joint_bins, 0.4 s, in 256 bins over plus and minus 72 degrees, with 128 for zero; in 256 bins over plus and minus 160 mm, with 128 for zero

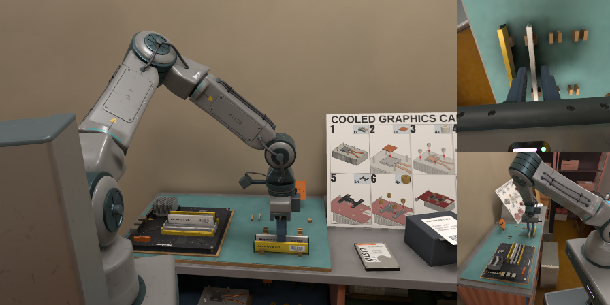R joints 15 57 -54 112 65 49 2, 330 -386 40, 0 0 -100, 95 -31 0, 20. Torso joints 545. Base. Camera -496 -167 547, 94 -11 -31, -14 -99 -6

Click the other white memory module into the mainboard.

127 127 127 128 127 129 129 0 128 128 128 128
